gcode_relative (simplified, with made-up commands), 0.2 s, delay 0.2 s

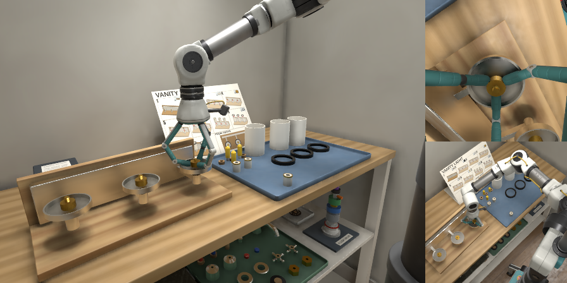R 519 -86 78, 0 0 -100, -34 94 0, 21, tips 0 -16 166, 15 8 166, -15 9 166. Base. Camera 36 349 369, 66 -69 -30, -73 -68 -3

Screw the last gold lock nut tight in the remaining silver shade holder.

G91 G1 X-0.3 Y0.1 Z0.7 A0.1 B0.1 C-2.3 S6.4
